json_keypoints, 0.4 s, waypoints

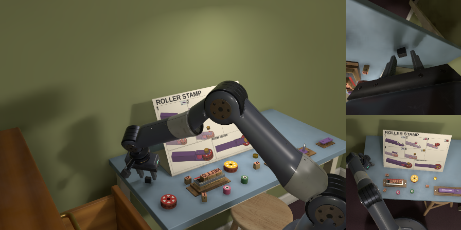R 655 50 30, 15 -40 -91, 93 38 -1, 39. Base. Camera -54 778 743, 57 -70 -42, -78 -63 0
{"arm": {"points": [637.0, 97.9, 138.8, 627.7, 39.1, 30.5, 682.2, 61.4, 29.7]}, "base": [0.0, 0.0, 0.000]}

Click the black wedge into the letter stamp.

{"arm": {"points": [636.9, 97.4, 138.4, 645.6, 46.0, 29.9, 664.1, 53.6, 29.6]}, "base": [0.0, 0.1, 0.000]}
